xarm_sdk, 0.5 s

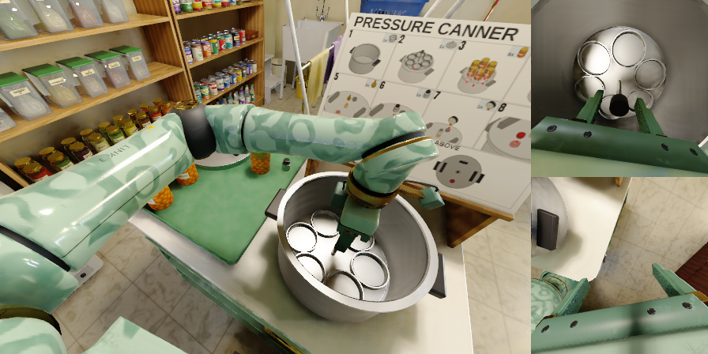R 366 -369 200, 0 1 -100, 42 -91 -1, 110. L 425 -51 114, -1 -1 -100, -99 11 1, 56. Base. Head 21 46. Camera 185 28 474, 65 24 -72, 35 -94 0
right.set_servo_cartesian([365.8, -369.0, 200.1, -179.6, -0.5, 25.0])
right.set_gripper_position(850)
left.set_servo_cartesian([424.9, -51.2, 113.7, 179.7, -0.4, -96.3])
left.set_gripper_position(429)
base.move(0.0, 0.0, 0.0)
head.move(20.5, 45.8)

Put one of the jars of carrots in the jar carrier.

right.set_servo_cartesian([365.7, -368.8, 200.1, -179.6, -0.5, 25.0])
left.set_servo_cartesian([425.1, -51.8, 131.6, 178.9, -0.1, -96.3])
left.set_gripper_position(436)
base.move(0.1, -0.3, 0.0)
